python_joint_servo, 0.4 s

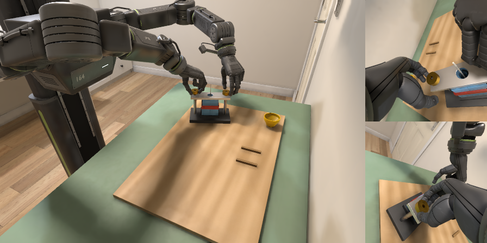R joints 107 9 -111 108 57 -45 74, 450 134 904, 6 9 -99, 70 71 10, 18, tips 12 25 104, 20 57 105, 5 54 105, -9 36 47, -18 35 43. L joints 98 56 -103 101 94 -46 -1, 556 195 902, 0 0 -100, -72 70 0, 39, tips 13 -14 104, 19 -68 105, 5 -64 105, -9 -34 56, -18 -33 50. Torso joints 632. Base. Camera 736 -518 1261, -38 73 -57, 90 44 -4
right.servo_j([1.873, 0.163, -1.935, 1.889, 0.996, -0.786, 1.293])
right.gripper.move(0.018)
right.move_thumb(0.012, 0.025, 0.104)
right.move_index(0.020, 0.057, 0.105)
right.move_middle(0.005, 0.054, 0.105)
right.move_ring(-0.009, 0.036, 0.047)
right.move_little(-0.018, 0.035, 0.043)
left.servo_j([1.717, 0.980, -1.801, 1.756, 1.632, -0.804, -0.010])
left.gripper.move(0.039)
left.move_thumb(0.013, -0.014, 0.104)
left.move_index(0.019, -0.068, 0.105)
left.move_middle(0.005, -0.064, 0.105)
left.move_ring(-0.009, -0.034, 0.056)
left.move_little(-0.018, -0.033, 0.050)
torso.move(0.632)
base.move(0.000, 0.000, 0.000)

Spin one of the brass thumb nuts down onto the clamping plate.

right.servo_j([1.872, 0.158, -1.935, 1.882, 1.001, -0.785, 1.288])
right.gripper.move(0.003)
right.move_thumb(0.016, 0.051, 0.093)
right.move_index(0.018, 0.040, 0.099)
right.move_middle(0.004, 0.046, 0.101)
right.move_little(-0.018, 0.034, 0.043)
left.servo_j([1.655, 0.945, -1.740, 1.657, 1.847, -0.842, -0.111])
left.gripper.move(0.038)
left.move_index(0.020, -0.065, 0.105)
left.move_ring(-0.009, -0.033, 0.056)
